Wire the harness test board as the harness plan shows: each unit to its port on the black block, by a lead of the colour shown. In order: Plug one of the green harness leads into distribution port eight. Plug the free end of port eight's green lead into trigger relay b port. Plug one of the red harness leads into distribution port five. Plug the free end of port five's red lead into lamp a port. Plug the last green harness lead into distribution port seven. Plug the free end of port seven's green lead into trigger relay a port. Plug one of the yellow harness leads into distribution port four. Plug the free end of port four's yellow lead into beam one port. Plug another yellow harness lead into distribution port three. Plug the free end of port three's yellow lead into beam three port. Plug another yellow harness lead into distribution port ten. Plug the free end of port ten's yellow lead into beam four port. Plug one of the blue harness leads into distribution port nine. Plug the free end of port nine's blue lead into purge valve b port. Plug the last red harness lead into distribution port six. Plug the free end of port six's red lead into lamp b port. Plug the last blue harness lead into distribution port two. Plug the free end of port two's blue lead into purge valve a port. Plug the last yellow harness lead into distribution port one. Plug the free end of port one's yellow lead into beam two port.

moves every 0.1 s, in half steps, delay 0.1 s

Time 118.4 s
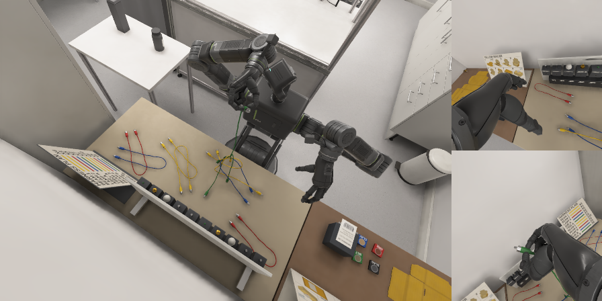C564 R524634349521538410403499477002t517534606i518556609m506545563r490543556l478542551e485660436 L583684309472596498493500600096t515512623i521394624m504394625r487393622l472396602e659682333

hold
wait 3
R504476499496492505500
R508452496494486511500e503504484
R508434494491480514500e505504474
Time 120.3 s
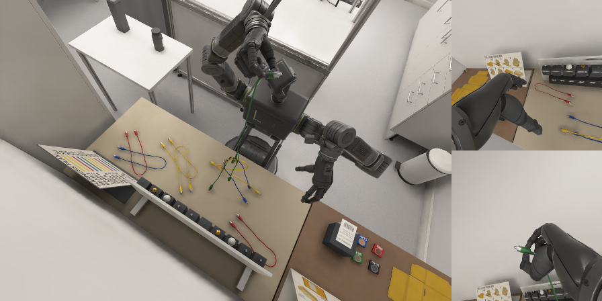C564 R532590342548533419429460442001t517534606i518556609m506545563r490543556l478542551e501654425 L583684309473596498493500600096t515512623i521394624m504394625r487393622l472396602e659683333

R508438494491482514500
R505460498
R501482503497496503500
hold
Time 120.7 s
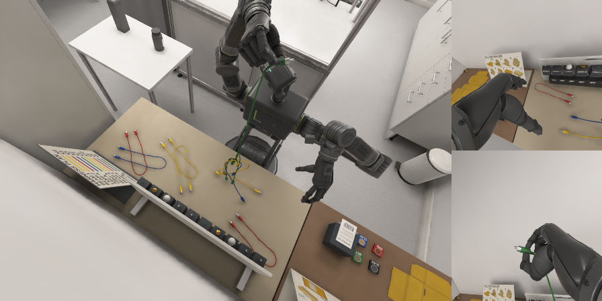C564 R534582341552533422437454438001t517534606i518556609m506545563r490543556l478542551e512651423 L583684309472596498493500600096t515512623i521394624m504394625r487393622l472396602e659683333

hold
hold
hold
hold
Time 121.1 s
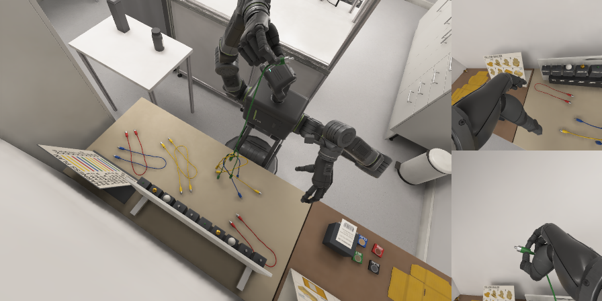C564 R533582341553533421437454438001t517534606i518556609m506545563r490543556l478542551e512652423 L583684309473596498493500600096t515512623i521394624m504394625r487393622l472396602e659683333

hold
hold
hold
hold
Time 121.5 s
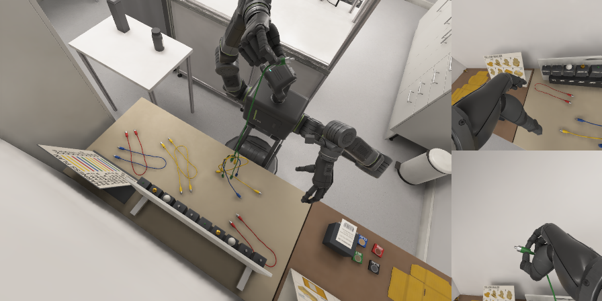C564 R533582341552533421437454438001t517534606i518556609m506545563r490543556l478542551e512652423 L583684309472596498493500600096t515512623i521394624m504394625r487393622l472396602e659683333

hold
hold
hold
hold
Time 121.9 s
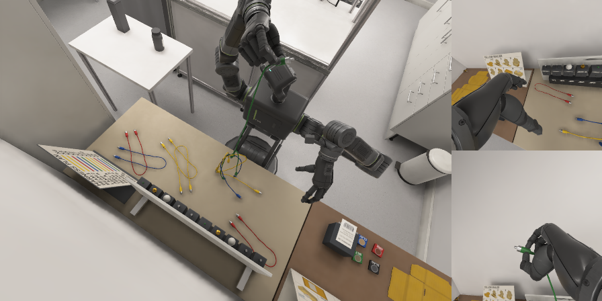C564 R533582341552533421436454438001t517534606i518556609m506545563r490543556l478542551e512652423 L583684309472596498493500600096t515512623i521394624m504394625r487393622l472396602e659683333

hold
hold
hold
hold
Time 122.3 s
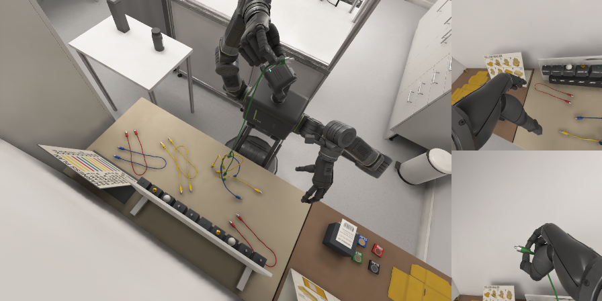C564 R533582341552533421436454438001t517534606i518556609m506545563r490543556l478542551e512652423 L583684309472596498493500600096t515512623i521394624m504394625r487393622l472396602e659683333

hold
hold
hold
hold
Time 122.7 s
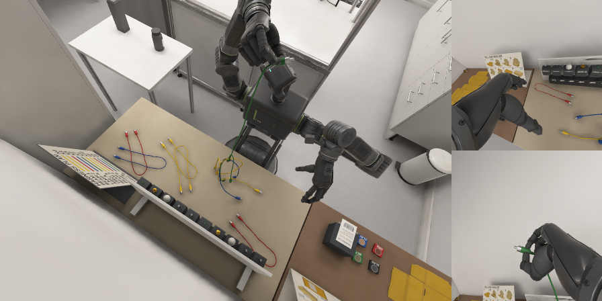C564 R533582341552533421436454438001t517534606i518556609m506545563r490543556l478542551e512652423 L583684309472596498493500600096t515512623i521394624m504394625r487393622l472396602e659683333

hold
hold
hold
hold
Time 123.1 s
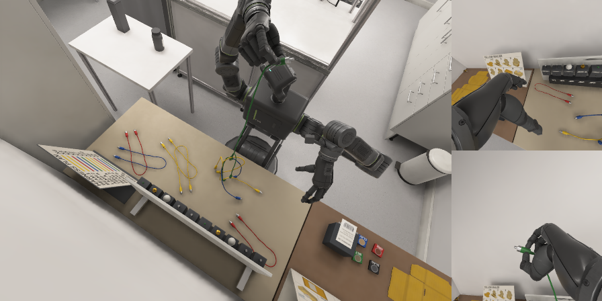C564 R533582341552533421436454438001t517534606i518556609m506545563r490543556l478542551e512652423 L583684309472596498493500600096t515512623i521394624m504394625r487393622l472396602e659683333

hold
hold
hold
hold
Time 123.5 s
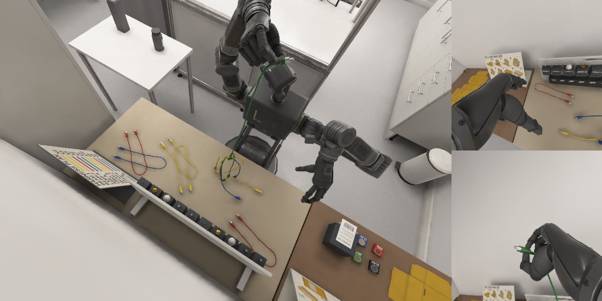C564 R533582341552533421436454438001t517534606i518556609m506545563r490543556l478542551e512652423 L583684309472596498493500600096t515512623i521394624m504394625r487393622l472396602e659683333

hold
hold
hold
hold
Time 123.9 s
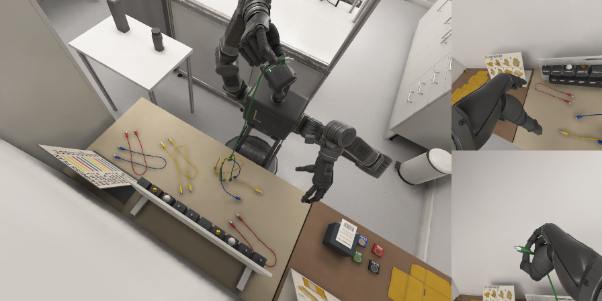C564 R533582341552533421436454438001t517534606i518556609m506545563r490543556l478542551e512652423 L583684309472596498493500600096t515512623i521394624m504394625r487393622l472396602e659683333

hold
hold
hold
hold
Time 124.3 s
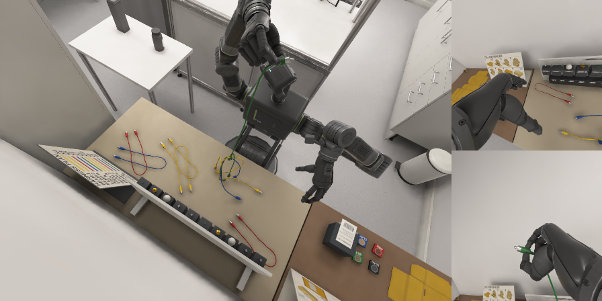C564 R533582341552533421436454438001t517534606i518556609m506545563r490543556l478542551e512652423 L583684309472596498493500600096t515512623i521394624m504394625r487393622l472396602e659683333

hold
hold
hold
hold
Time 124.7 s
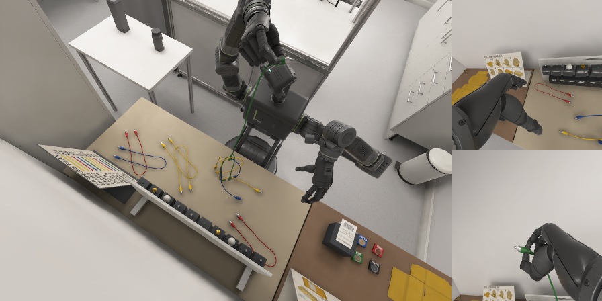C564 R533582341552533421436454438001t517534606i518556609m506545563r490543556l478542551e512652423 L583684309472596498493500600096t515512623i521394624m504394625r487393622l472396602e659683333

hold
hold
hold
hold
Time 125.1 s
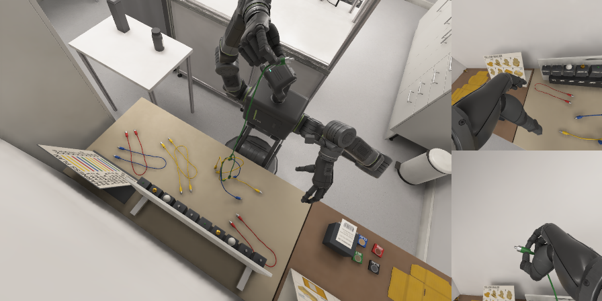C564 R533582341552533421436454438001t517534606i518556609m506545563r490543556l478542551e512652423 L583684309472596498493500600096t515512623i521394624m504394625r487393622l472396602e659683333

hold
hold
hold
hold
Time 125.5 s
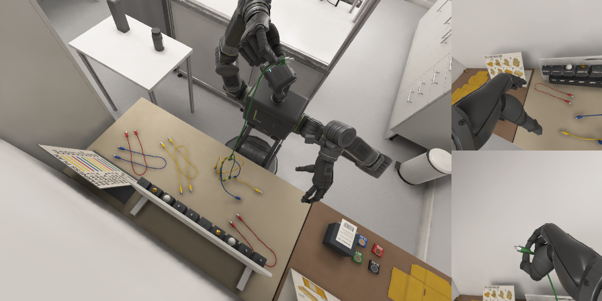C564 R533582341552533421436454438001t517534606i518556609m506545563r490543556l478542551e512652423 L583684309472596498493500600096t515512623i521394624m504394625r487393622l472396602e659683333

hold
R487522513
R475546519
R465558522
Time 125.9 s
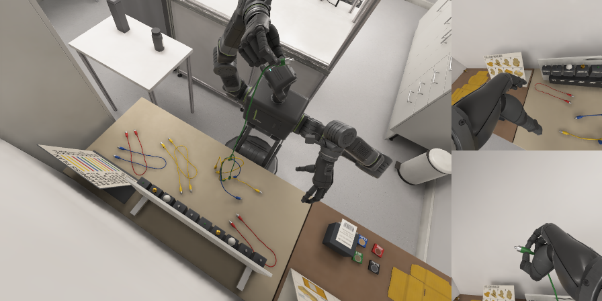C564 R532586342552533421436453438001t517534606i518556609m506545563r490543556l478542551e503654424 L583684309472596498493500600096t515512623i521394624m504394625r487393622l472396602e659683333

R483518511
R514470496
R536444489
R522478497
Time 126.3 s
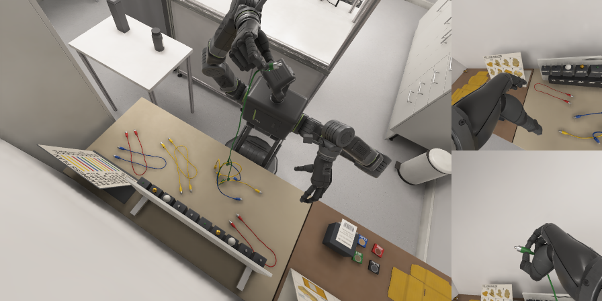C564 R531585342553533422437454438001t517534606i518556609m506545563r490543556l478542551e506653424 L582684309473596498493500600096t515512623i521394624m504394625r487393622l472396602e659683333

R490526511
R462552519
R473518510
R508470496
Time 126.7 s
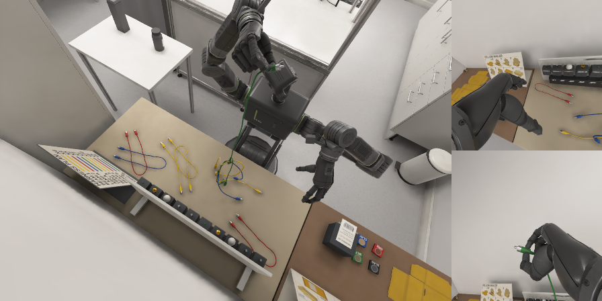C564 R528590344552532421436454439001t517534606i518556609m506545563r490543556l478542551e496657425 L582684310473596498493500600096t515512623i521394624m504394625r487393622l472396602e659682333

R538446488
R526478498
R492526510
R462552519
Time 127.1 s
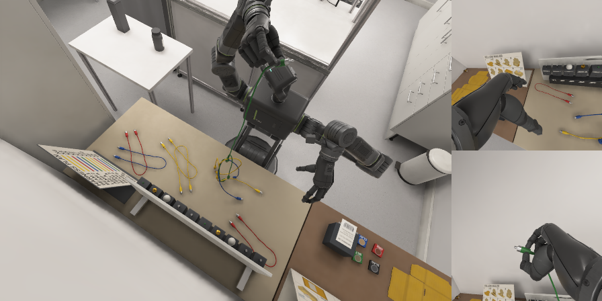C564 R533586342552533422437453438001t517534606i518556609m506545563r490543556l478542551e503654424 L584684309472596498493500600096t515512623i521394624m504394625r487393622l472396602e659683333

R473520510
R508470496
R541440486
R539454490
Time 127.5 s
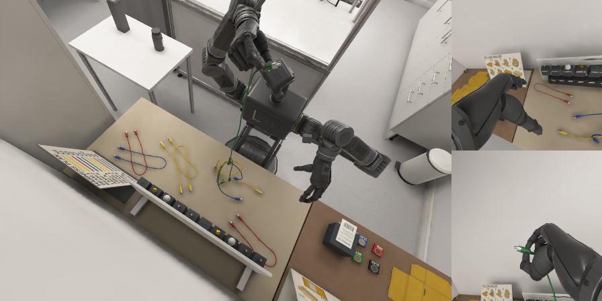C564 R531585342553533422437454438001t517534606i518556609m506545563r490543556l478542551e506653424 L582684310473596498493500600096t515512623i521394624m504394625r487393622l472396602e659683333

hold
hold
hold
hold
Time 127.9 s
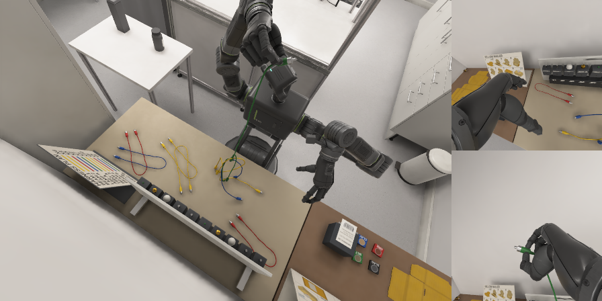C564 R533582341552533421436454438001t517534606i518556609m506545563r490543556l478542551e511652423 L583684309473596498493500600096t515512623i521394624m504394625r487393622l472396602e659682333

hold
hold
R507496504
hold
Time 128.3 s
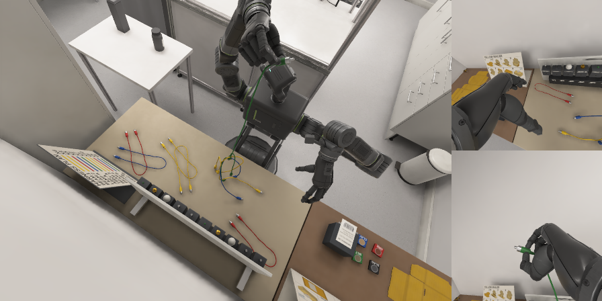C564 R534582341552533421437454438001t517534606i518556609m506545563r490543556l478542551e512651423 L583684309472596498493500600096t515512623i521394624m504394625r487393622l472396602e659683333

R501498504
hold
hold
hold
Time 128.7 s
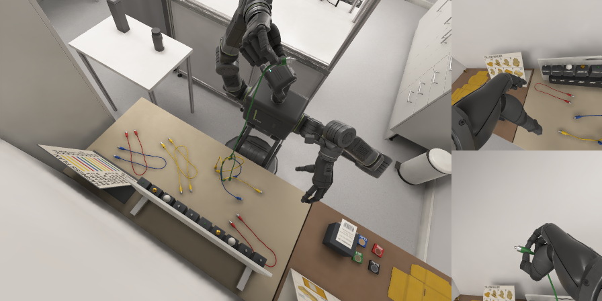C564 R534582341552533421436454438001t517534606i518556609m506545563r490543556l478542551e512651423 L583684309472596498493500600096t515512623i521394624m504394625r487393622l472396602e659683333

hold
hold
hold
hold
